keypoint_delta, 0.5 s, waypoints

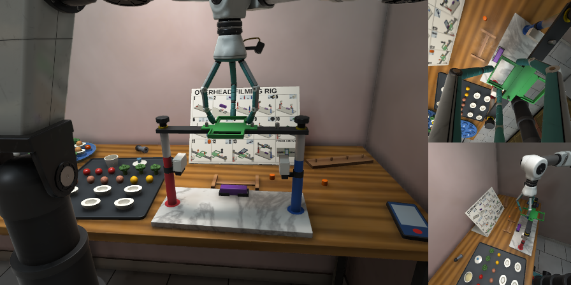R 38 197 704, 0 100 -1, -18 -1 -98, 71, tips 0 -23 199, 46 24 199, -45 25 200. Base. Camera 1253, -2 35 93, 100 5 0

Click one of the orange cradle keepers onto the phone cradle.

R499469500505501524496501477t500480500i509507500m490506499 B500500500
